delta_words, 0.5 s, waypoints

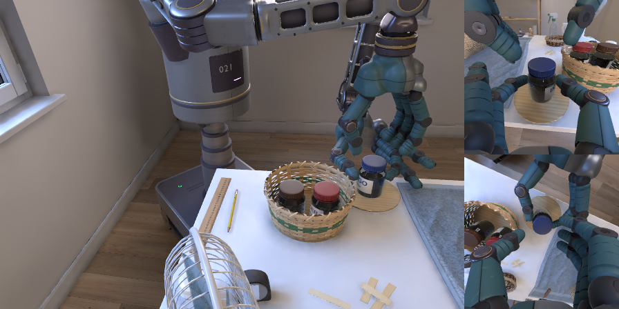R 341 464 753, 0 100 0, 98 0 19, 83, tips 0 -57 232, 37 54 235, 0 54 234, -37 54 235. L 345 568 766, -11 19 -98, -99 0 11, 64, tips 0 48 232, 37 -140 226, 0 -45 234, -37 -125 232. Camera 632, -4 53 85, 100 8 0

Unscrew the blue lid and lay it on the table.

R down 19 away 1 tipaway 0 open 1t500499500i500500500m500500500r500500500 L left 1 tipaway 1 close 15t500471492i500497498m500543486r500501500
